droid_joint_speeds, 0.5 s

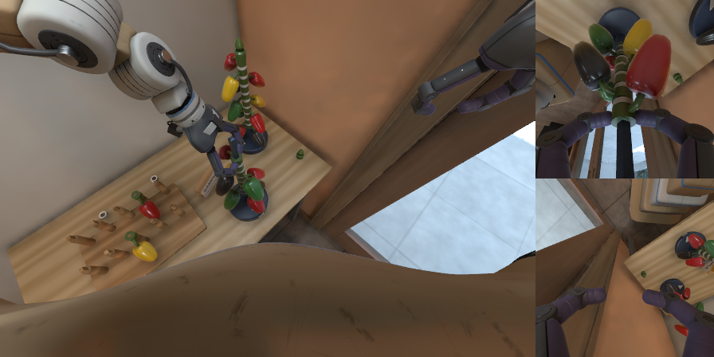R joints 159 44 -117 133 -74 41 84, 287 -281 1218, 15 1 -99, -4 100 0, 39, tips 0 -28 130, 0 27 131. L joints 112 22 -113 115 -42 15 -5, 321 48 1056, -8 -43 -90, 97 -22 2, 21, tips 0 18 130, 0 -20 130. Torso joints 587. Base. Camera 79 -4 1436, 45 -3 -89, -6 -100 0

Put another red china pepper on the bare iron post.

[0.00, 0.00, 0.00, 0.00, 0.00, 0.00, 0.00, 0.69, 0.000, 0.000, 0.000, 0.000, 0.000, 0.000, 0.00, 0.00, 0.00, 0.00, 0.00, 0.00, 0.00, 0.80, 0.000, 0.030, 0.013, 0.000, -0.047, 0.023, 0.000, 0.000, 0.000, 0.000]
